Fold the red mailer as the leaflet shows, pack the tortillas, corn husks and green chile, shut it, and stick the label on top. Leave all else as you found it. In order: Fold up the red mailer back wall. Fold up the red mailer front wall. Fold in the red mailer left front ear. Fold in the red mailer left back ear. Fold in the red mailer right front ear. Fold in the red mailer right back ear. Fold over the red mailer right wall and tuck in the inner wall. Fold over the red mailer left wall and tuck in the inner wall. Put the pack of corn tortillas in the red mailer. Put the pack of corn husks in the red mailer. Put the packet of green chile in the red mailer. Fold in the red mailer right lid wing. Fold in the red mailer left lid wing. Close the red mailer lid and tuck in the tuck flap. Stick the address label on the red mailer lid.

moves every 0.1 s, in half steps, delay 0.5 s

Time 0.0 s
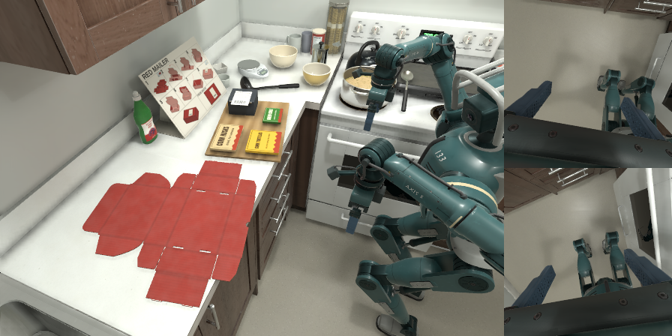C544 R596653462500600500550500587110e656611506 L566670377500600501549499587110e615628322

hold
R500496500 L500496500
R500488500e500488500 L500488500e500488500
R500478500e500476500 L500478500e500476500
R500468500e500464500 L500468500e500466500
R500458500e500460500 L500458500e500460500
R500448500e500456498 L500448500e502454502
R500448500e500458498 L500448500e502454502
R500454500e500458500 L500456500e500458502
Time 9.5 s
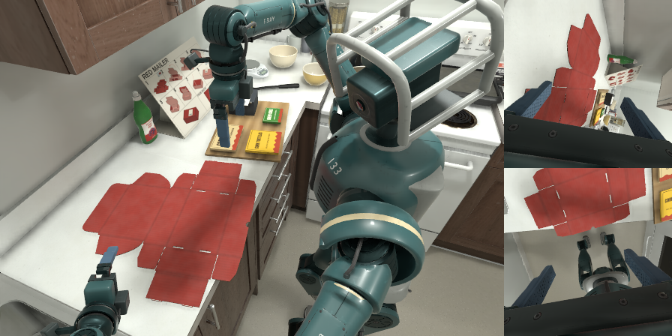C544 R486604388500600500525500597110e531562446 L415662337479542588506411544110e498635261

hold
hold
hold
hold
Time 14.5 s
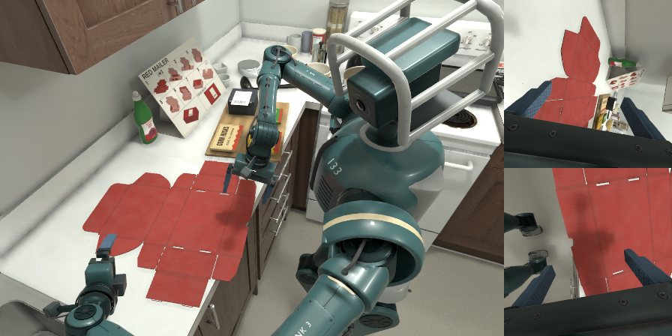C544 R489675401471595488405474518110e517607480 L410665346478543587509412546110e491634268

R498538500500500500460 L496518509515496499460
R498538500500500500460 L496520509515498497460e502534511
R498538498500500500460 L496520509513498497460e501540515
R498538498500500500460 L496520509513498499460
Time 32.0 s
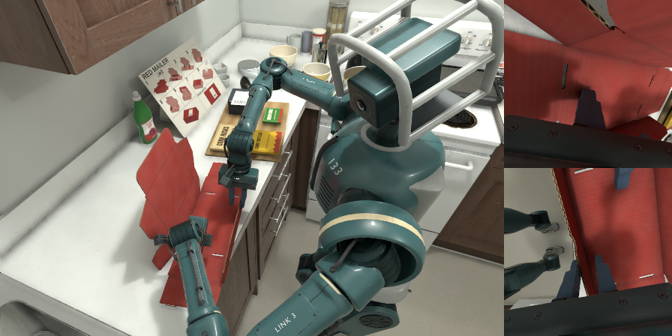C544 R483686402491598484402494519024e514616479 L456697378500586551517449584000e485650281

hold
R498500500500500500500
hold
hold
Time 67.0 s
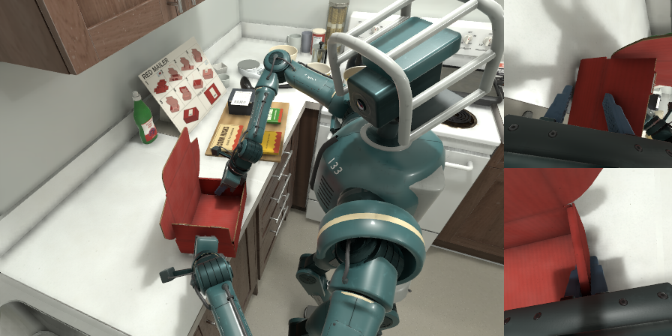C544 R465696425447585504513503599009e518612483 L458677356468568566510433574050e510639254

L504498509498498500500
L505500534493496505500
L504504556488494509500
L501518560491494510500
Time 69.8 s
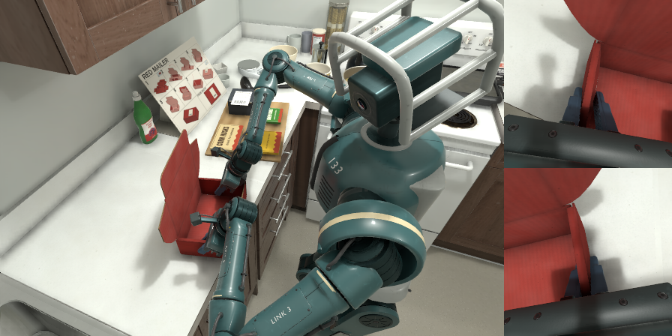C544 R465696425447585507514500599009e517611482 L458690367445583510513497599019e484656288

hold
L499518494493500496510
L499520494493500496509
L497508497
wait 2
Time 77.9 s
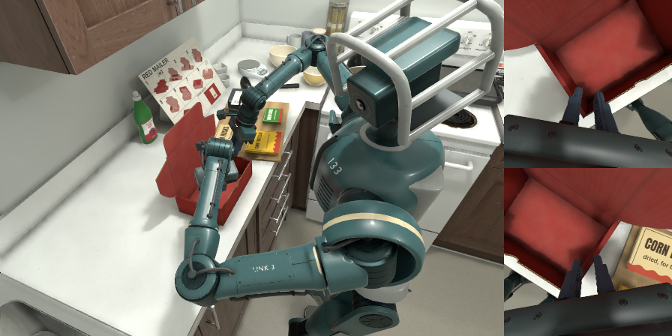C544 R479676453465593494458489590020e553608504 L466673404483596523593508535020e471641319

R507496497504464491500 L522498511489536493500
R506496499506464491500 L520498511489532493500
R508498502506464491500 L511498505493520496500
R506496501506464491500
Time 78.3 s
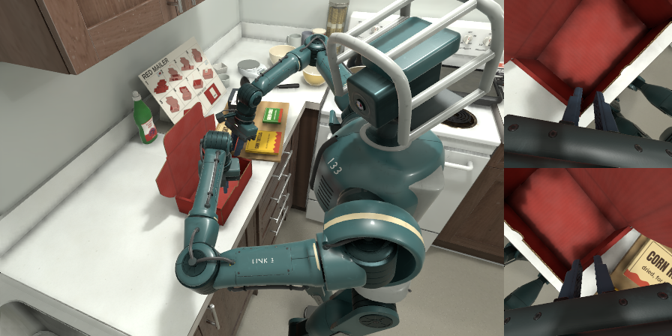C544 R480675452473596490435490575020e552608504 L471673406493598517599505509020e471639324

R506494501504464491500 L500500500
R505494503504464491500
R505496505506464491500
R505496503506466491500e482490490
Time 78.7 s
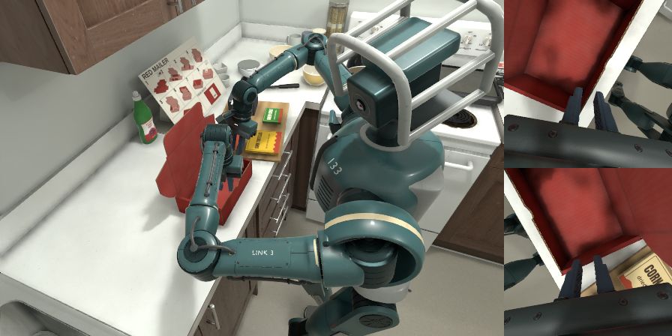C544 R481674452483598487416493554020e550607503 L475672408501599510599500484020e471637329

R504498501503478495500
hold
hold
hold
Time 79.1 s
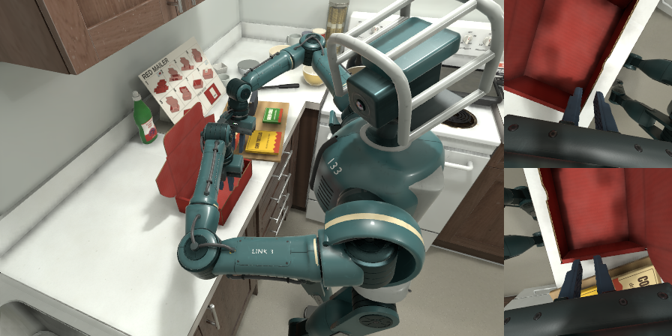C544 R483673452493599488404497529020e548606502 L475672408502599510599500483020e471637330

hold
hold
hold
R500498500
hold
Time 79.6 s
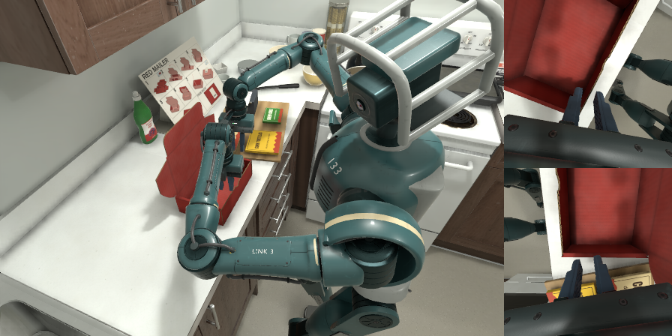C544 R483673452498599489401500517020e545605501 L475672408502599510599500483020e471637330

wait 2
B499498499
B496493495
B491486490
R503500503 B487479484
R503500503500500500500 B484473480
L502500500 B481469478
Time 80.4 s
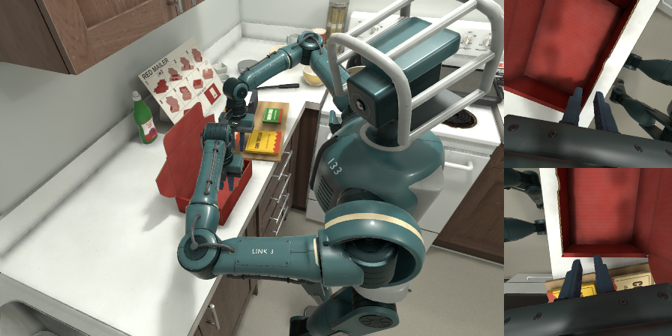C544 R483673452498599489401500517020e545605501 L475672408502599510599500483020e471637330

B480467477
B480468477
B482470478
B484474481
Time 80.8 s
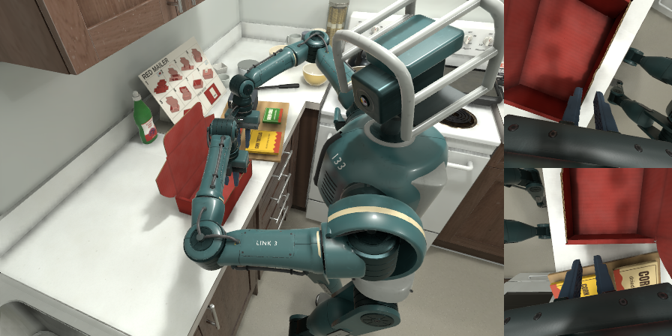C544 R490673459498599489402500519020e553605506 L480672415502599510598500480020e474637337

B488480485
B492487490
hold
hold
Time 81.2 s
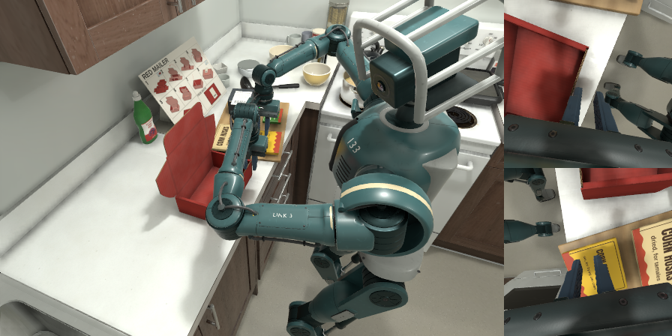C544 R508673476497599489403500526020e574605518 L495672432503599510597500474020e484637355

hold
hold
hold
R493500531500496500500 L500500543500492500500
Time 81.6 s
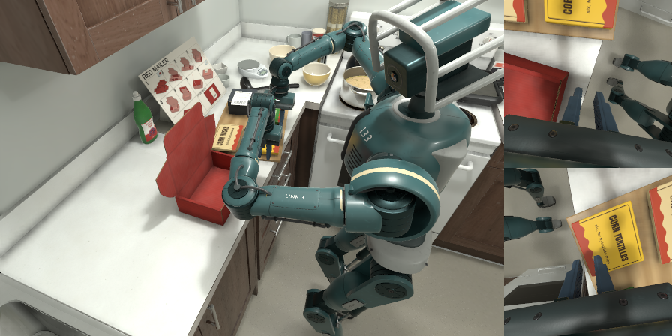C544 R520673486497599489405500531020e588605525 L506672444503600510595500469020e491637367

R482502562500490500500 L497502584500484500500
R478504577500488500500 L499504604500482502500
R478504577500488502500 L499502596500482502500
R479502573500488502500 L499500559
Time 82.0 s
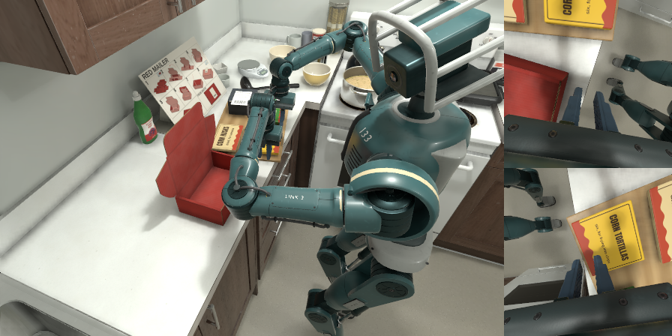C544 R520673486497599490405500530020e588605525 L505672443503599510595500469020e491637367

R480502569500488500500e496502499 L499500520502496500500
R488500542
R495500513502498500500
hold
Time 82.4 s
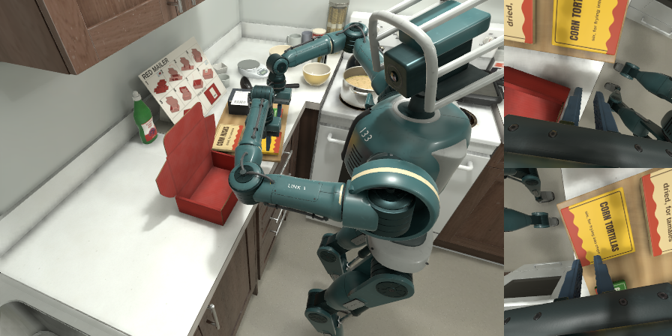C544 R517673497498599489403500525020e589607526 L505673457502600509597500478020e495635380

R500500500
hold
hold
hold
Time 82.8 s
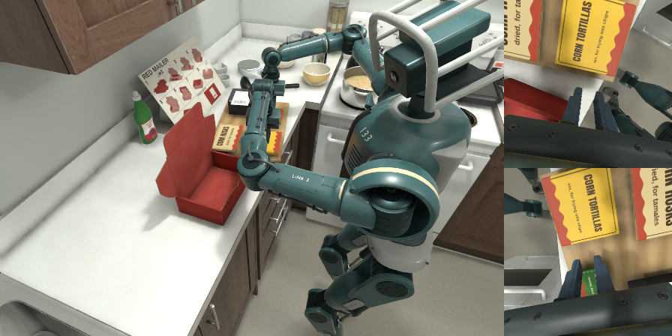C544 R513673510498599488402501518020e588608526 L505673465502600510598500483020e499634386

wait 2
R500524500500500500535 L498526502500500500535
R500550500 L495552503
R500564500500502500500 L493564503500502500500
R500560500 L495560503
R500556498 L498558502
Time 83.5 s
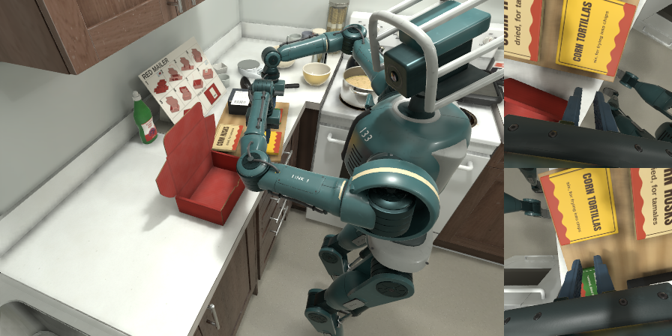C544 R513673510498599489402500518020e588608526 L505673465501599510598500483020e499634386

R498552498e488514499 L501552504
R496538491e488506497 L502538511
R496522483 L503524515
R497510479 L504510519
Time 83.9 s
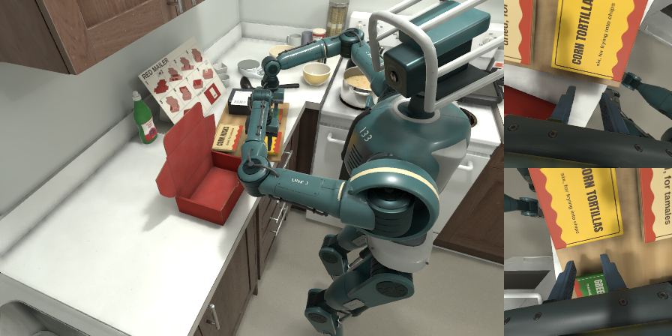C544 R513683510498599489402500518044e588612526 L504683465502599510598500482044e499639386

R498502481 L504502519
R498500489 L503500513
R498496489 L504494511
R496472489 L504470509
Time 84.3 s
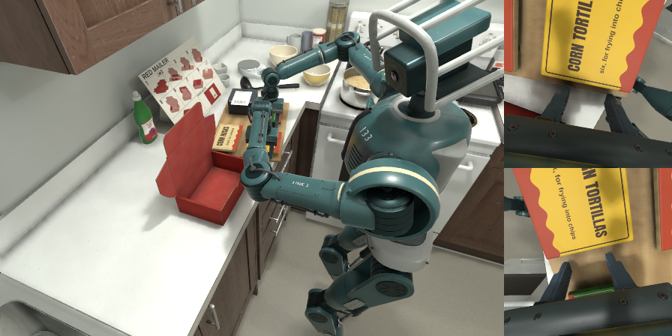C544 R513693509498599489402500518055e585615526 L504693467502599510598500482055e501644386

R497446487 L503444507e492468500
R495428478 L498424498
R490424463496500501500 L493422484504502499500
R481432440496504501500e480468487 L480432461504506499500
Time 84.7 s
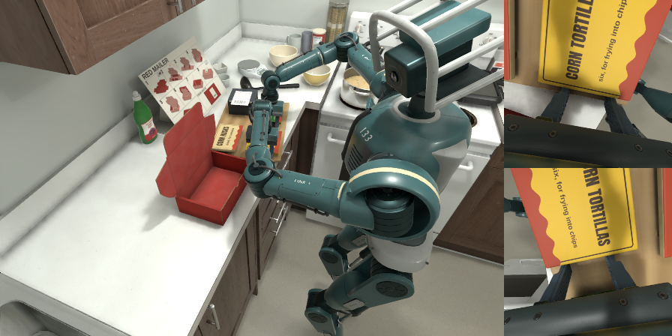C544 R513694507498600490402500519055e584615526 L505694469501600508598500482055e503644389

R471448418496506499500e464466479 L469446440504508499500
R462466405496508499500e447476474 L457464429502510498500
R454480403496510501500e438482467 L445480426502512498500
R447490406496510501500e433484462 L438488429504512499500
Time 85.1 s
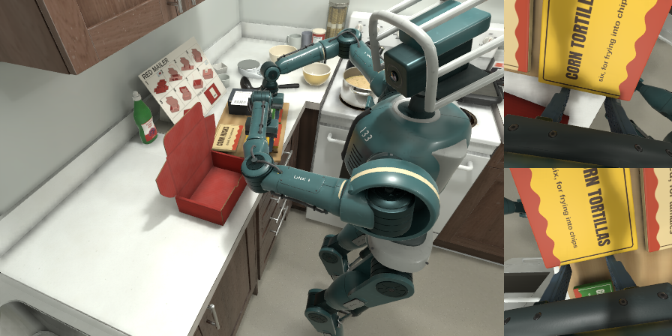C544 R512683505498600491402500519055e585612526 L504683467501600508598501482055e501639389

R444492405496510501500e428486455 L436492430504512499500
R444494405496510501500 L438494429502510498500
R444496403496508501500 L441496427502510498500
R446500404496506501500 L445498426504508499500
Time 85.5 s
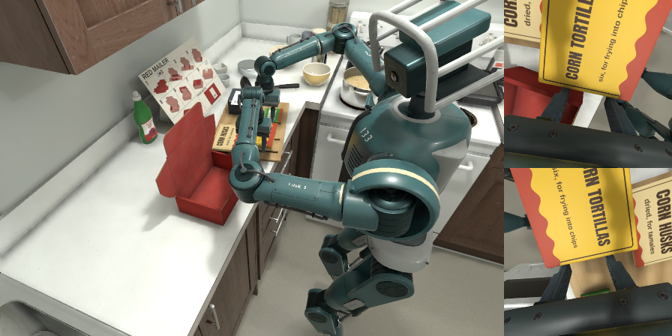C544 R506673491498600491403500525055e579606522 L496674453501600508597501476055e494635378

R446502404496504501500e434502438 L447500426504506499500
R447502408495504503500e437502434 L448502429502506498500
R449502410495504503500e443506434 L450502431502506498500
R450506413e448510433 L454506432
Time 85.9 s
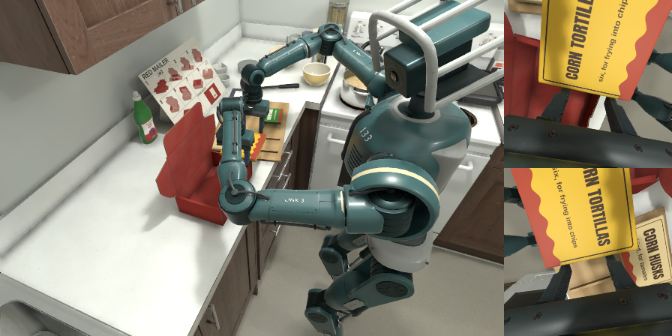C544 R495672473497600491406500533055e564603513 L481673436502600508595500468055e489635362

R453506418498502502500e453514434 L458506439502504498500
R470502444 L475502464
R488500473495500503500
hold
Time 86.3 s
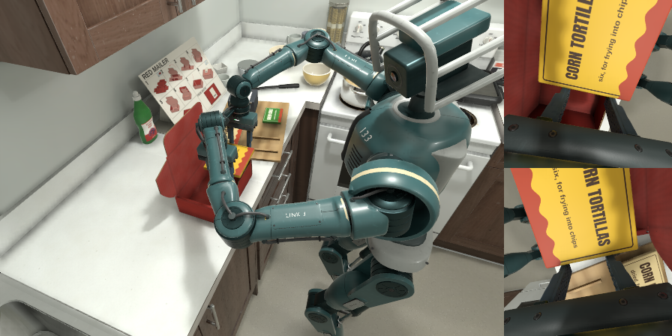C544 R484673456497600491407500537055e550603500 L469674420503600508593500464055e488636346

hold
hold
R487520493 L495522511504500499500
R478546499498498502500 L490546516
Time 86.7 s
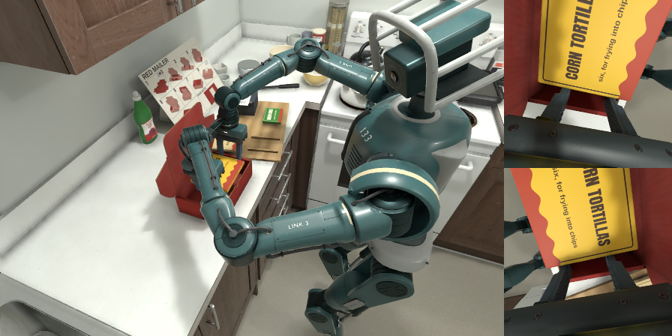C544 R477675444497600492408500538055e541605488 L461675408503600508593500463055e488636336

R480564499 L491562514
R485566495e488536489 L495566511
R494564492e492532492 L502564509
R496558491e493532494 L504558509
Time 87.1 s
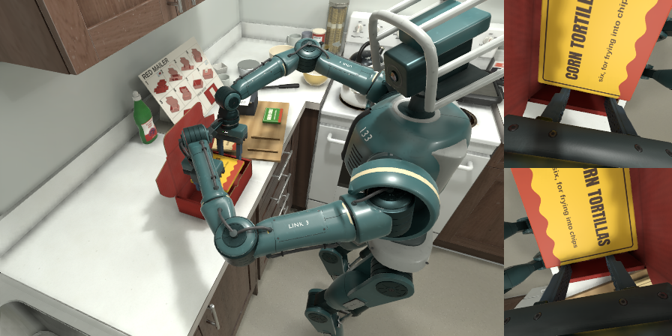C544 R477675444496600491408500538055e541605488 L461675408503600508593500463055e488636336

R496548491e495526495 L506548510
R496536491 L506534510
R496518491 L506518510
L506504508
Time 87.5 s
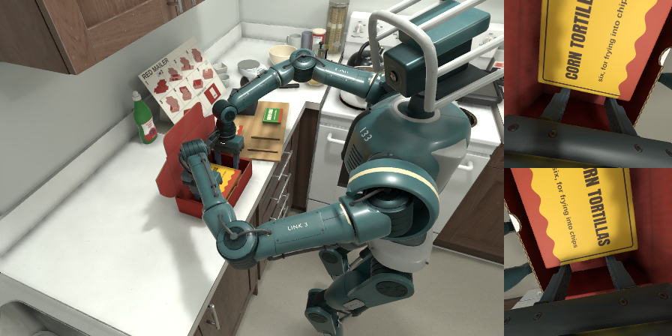C544 R474688445497600491407501537055e539613486 L458689409503600508593500463055e489641337

R499498496 L505504503
R500498500 L502504498
R503498507 L501504494
R504494511 L498500489
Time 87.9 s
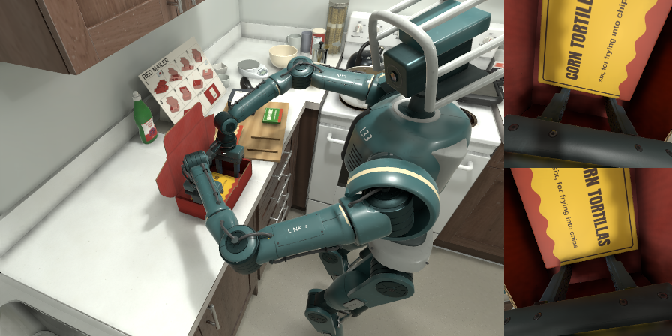C544 R474698445497600491407500537055e537618485 L458698409503600508593500464055e490645338

R502474509 L498478489
R500450502 L499452496
R500436500 L500436500e493468496
R503432503 L500432498e493466496
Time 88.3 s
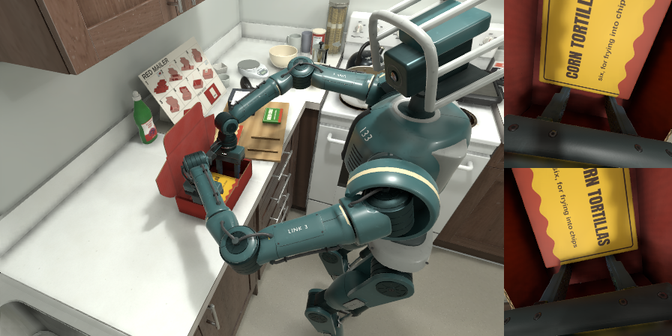C544 R474698445496599490407500537055e538619486 L458698409503600509593500463055e490646337

R512424511503496503500e519450517 L504422491502500498500e495466487
R523420524507492506540e531440527 L509412477505500497500
R533436553506492508540e546450549 L505420450507500497500
R539462581506492508540e555470564 L498436428507500497500
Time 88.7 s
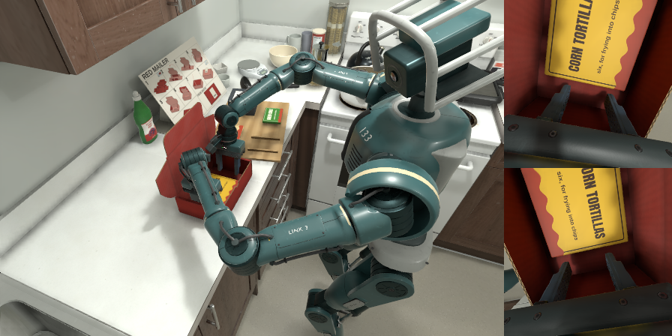C544 R474691446496599490407500537055e539616488 L458691407503600509593500463055e490644336

R536484596506492508540e559484567 L485454414507500495500
R528494601507492506534e556494560 L475466412507500495500
R524500602507492506500e555502556 L467476409507500495500
R520506603507492506500e553506549 L464482408505500497500
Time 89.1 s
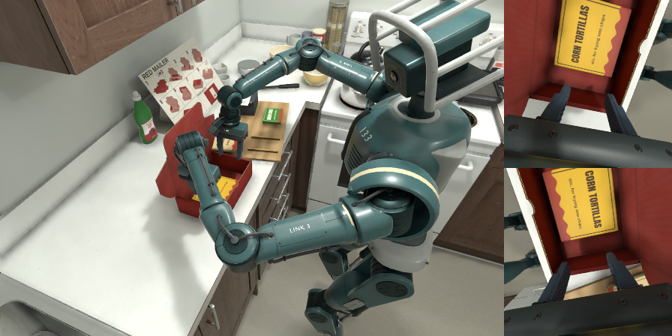C544 R476677449494599492406497535059e543606491 L459676405504599511593500463055e489636333

R503508603508490508500e541510536 L462486407505500497500
R480506596508490508500e522514521 L464486416507500497500
R447504580508492508500e488518497 L477492446
R427504559506494508500e464522479
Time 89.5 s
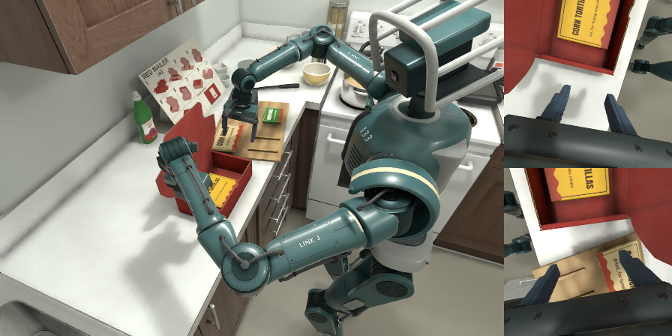C544 R484671468488599496405490529095e555601505 L456665388506598517593501463055e492633319

R446504531505496505500e468514478
hold
hold
R500498500
